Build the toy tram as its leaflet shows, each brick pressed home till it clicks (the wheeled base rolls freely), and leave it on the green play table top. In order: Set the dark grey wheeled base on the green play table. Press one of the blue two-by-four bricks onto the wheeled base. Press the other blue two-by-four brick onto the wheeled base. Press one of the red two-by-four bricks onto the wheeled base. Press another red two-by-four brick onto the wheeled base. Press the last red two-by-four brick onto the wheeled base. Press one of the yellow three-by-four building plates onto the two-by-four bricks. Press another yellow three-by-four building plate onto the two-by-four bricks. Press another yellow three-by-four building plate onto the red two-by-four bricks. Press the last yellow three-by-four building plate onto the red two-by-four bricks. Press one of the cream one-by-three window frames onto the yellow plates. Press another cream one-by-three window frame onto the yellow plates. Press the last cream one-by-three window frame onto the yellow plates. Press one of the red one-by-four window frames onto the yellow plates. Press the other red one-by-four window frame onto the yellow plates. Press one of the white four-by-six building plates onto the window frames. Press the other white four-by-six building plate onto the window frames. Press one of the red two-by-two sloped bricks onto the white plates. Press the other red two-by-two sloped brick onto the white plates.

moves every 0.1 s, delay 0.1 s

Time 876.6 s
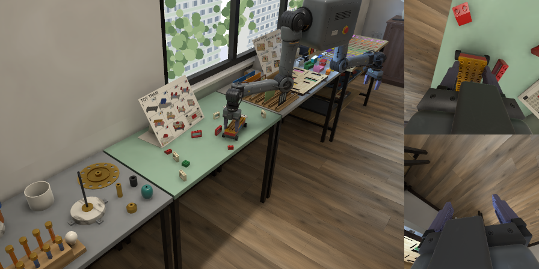C533 R800756801500600500535500406095e719700768 L536757654500600500409500542057e613700693

L509519504
hold
hold
L504510502
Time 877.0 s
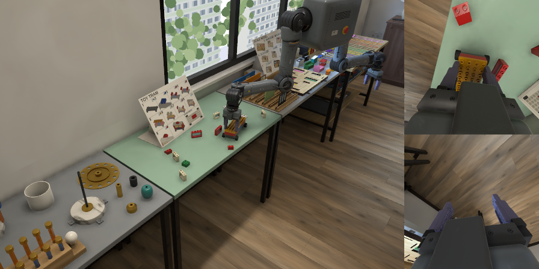C533 R800756801500600500535500406095e719700768 L536757654500600500409500542057e613700692

L500502500500500499510
L499500499
L499500499500500500500
hold
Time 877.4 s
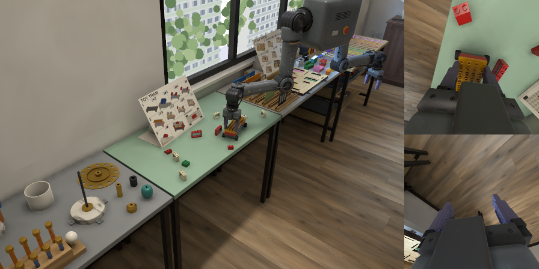C533 R801755802500600500535500406095e719700768 L536757654500600500409500542057e612700691

hold
hold
L500498500500501500500
L499491503500503500500
